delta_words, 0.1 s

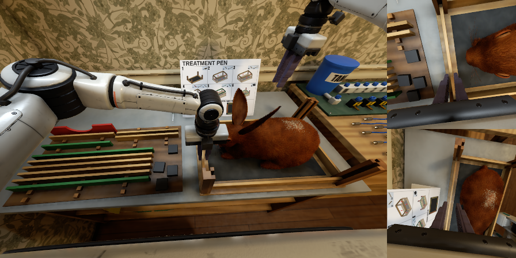R 344 275 481, 0 100 0, 5 0 -100, 26. L 40 462 247, 1 100 0, 100 -1 6, 15. Base. Head -3 50. Camera 1342, 0 77 64, 100 0 0

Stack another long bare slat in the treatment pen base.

R right 0 L left 19 up 47 near 3 ccw 2 B500500500 E500499
